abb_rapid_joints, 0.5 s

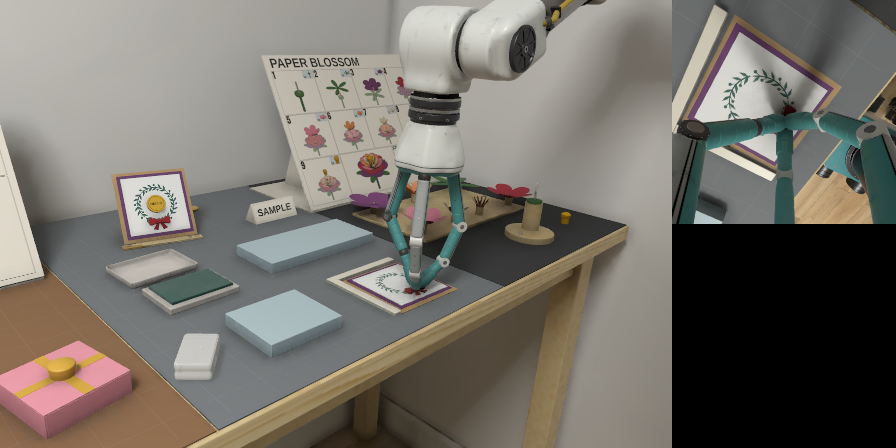R joints 78 45 -118 124 60 -67 -89, 415 -138 22, 1 0 -100, -100 5 -1, 0, tips 0 -4 199, 5 4 200, -5 4 199. Torso joints 455. Base. Camera 44 435 329, 63 -70 -33, -73 -68 4
MoveAbsJ [78.5,44.6,-117.8,124.4,60.2,-66.5,-88.8], vmax, fine, tool0;
g_MoveTo 0.0;
Set_thumb [0.0,-3.7,199.4];
Set_index [5.1,3.9,199.6];
Set_middle [-5.3,3.9,199.5];
Set_torso [454.5];
Set_base [0.0,0.0,0.0];

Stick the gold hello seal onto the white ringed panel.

MoveAbsJ [81.9,46.2,-116.0,128.2,64.0,-69.4,-89.0], vmax, fine, tool0;
g_MoveTo 36.0;
Set_thumb [0.0,-24.5,199.4];
Set_index [21.4,11.7,199.3];
Set_middle [-21.6,11.7,199.2];
